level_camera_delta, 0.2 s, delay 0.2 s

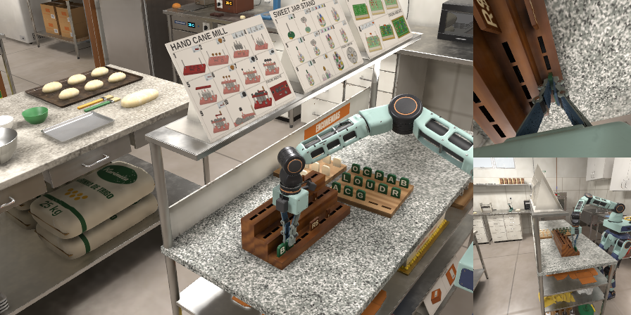R 130 976 1255, -1 100 0, 73 0 -68, 8. Base. Camera 1046, -2 48 88, 100 4 0

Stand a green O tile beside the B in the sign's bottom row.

R500500500500500500515 B500500500
